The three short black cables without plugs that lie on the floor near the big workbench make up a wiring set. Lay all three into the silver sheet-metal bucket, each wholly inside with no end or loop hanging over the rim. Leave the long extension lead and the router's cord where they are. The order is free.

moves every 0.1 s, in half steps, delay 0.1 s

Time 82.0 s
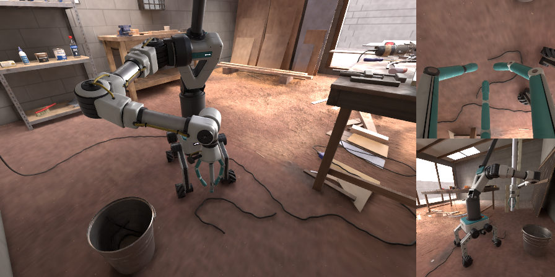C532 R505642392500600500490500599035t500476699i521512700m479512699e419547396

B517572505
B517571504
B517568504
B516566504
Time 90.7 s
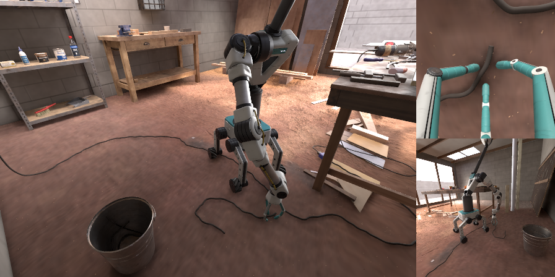C532 R583749433500600501520501402041t500480700i526515699m473517699e538599429

hold
Rt500507499
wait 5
Rt500503499i498499500m501498500
Rt500515495i483491495m516490495
Rt500527489i468482488m531481488
Rt500532486i461478482m541476482
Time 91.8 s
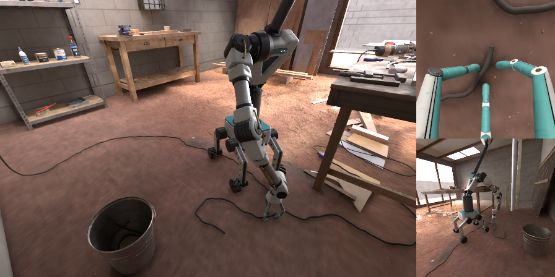C532 R583749432500600500520500402024t500489697i518511697m479512697e538599429

Rt500527488i466479484m533481485
Rm531482486
hold
Rm531482486
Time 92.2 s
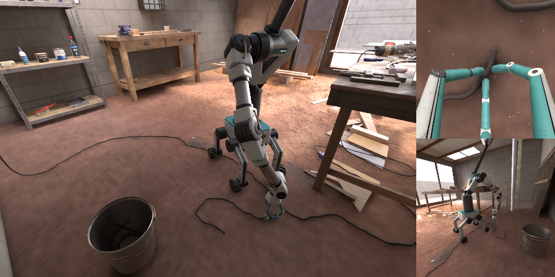C532 R583750432500600500520500402017t500492696i516511696m485509696e538599429

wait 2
R502478501
R502454501
R500424500499500502500t500527488
R500404500
R500384500
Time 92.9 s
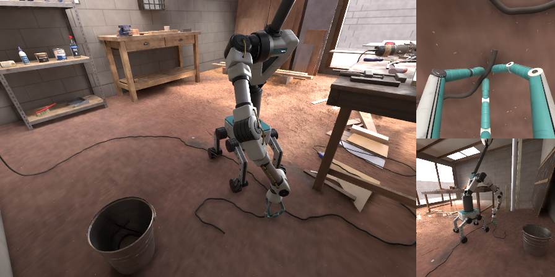C532 R583742432500600499520499402017t500491696i516510696m485508696e534592422

R500370496
R501360487m531482485e462410437
R503358477t500528488
R506358468i466480485m530481485
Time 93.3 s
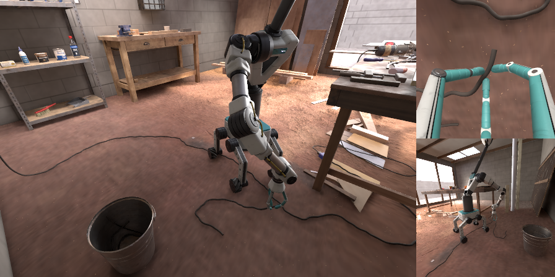C532 R584720430501600499520499402015t500491697i516509696m488509696e527577411

R507360459
R510360454t500530487i466482485m522481487
R511362450t500531486i466483485
R511362450e468410473
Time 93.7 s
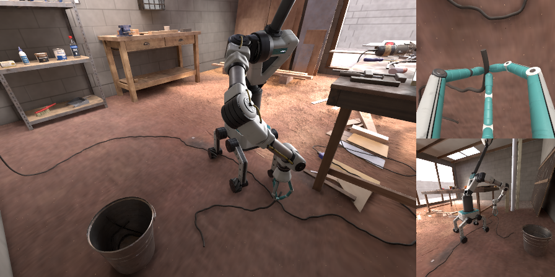C532 R585696423500600499519499402008t500491698i514505695m502507692e520561404

R511364450t500531486i465483485m515484491e470412478
R510362452t500531486i466482485m514484491e470414484
R509360456e465418489
R509358460502498501500t500532486i465482484e466420493
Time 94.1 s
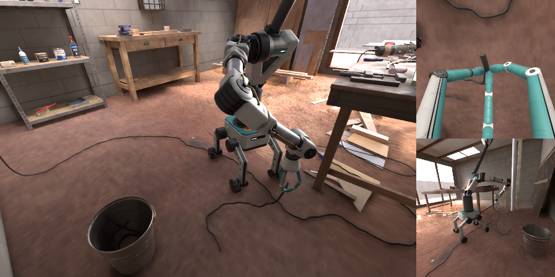C532 R587669413500600499519499402006t500492698i513506696m505505691e514545401

R507358466502494501500e467422496
R507356470500490500500t500532485m514484491e470422500
R505356474500486500500t500532485i465481483
R504354480499482502500
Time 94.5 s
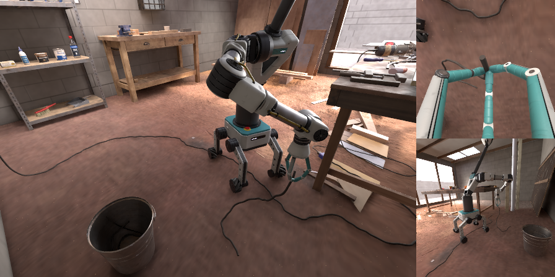C532 R588648408501600500523500403006t500493698i513506696m505505691e508531401

R505354485501480503500
R504352491501478503500e475432511
R503352493502478501500e476432514
R502352496500476500500e480432515
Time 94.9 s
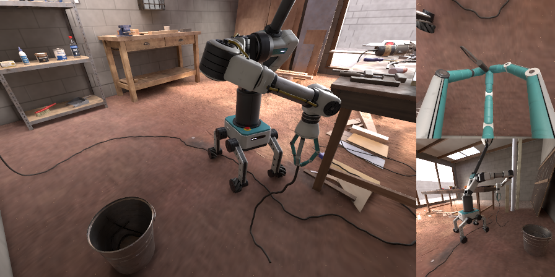C532 R588623405500600500535500406006t500493698i513506696m505505691e504518402

R500354500500474500500
R501354503499474502500i464480483
R501352503499474502500
R501350503501474503500e488444517
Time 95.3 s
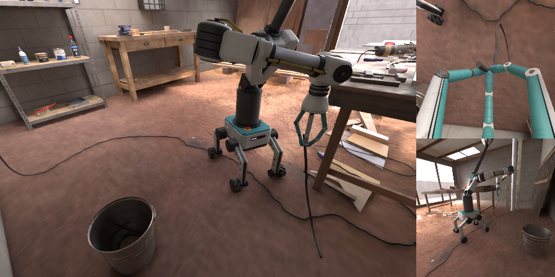C532 R588598405500600499549499413006t500493698i513506696m505505691e500507405

R501352503502474501500t500533484m515483490e494446517
R501352503502474501500e498442519
R501352503500474500500
R501354503499476502500
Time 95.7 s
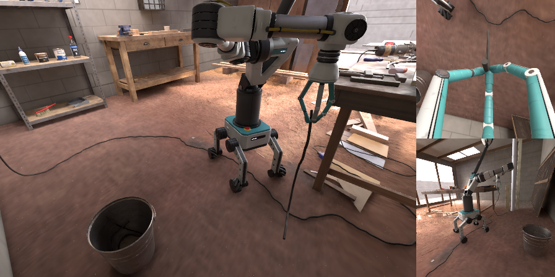C532 R588569405500600500563500423006t500493699i513506696m505505691e499497409

R504356502499476502500
R504366502499478502500e515452515
R503376503500480500500
R501396503500482500500
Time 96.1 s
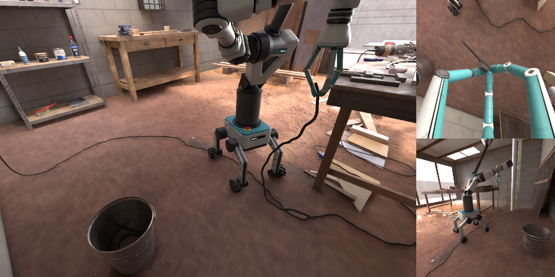C532 R588548405500600500572500431006t500493699i513506696m505505691e501488412

R501416503500484500500
R501446503
hold
R501490503499498502500
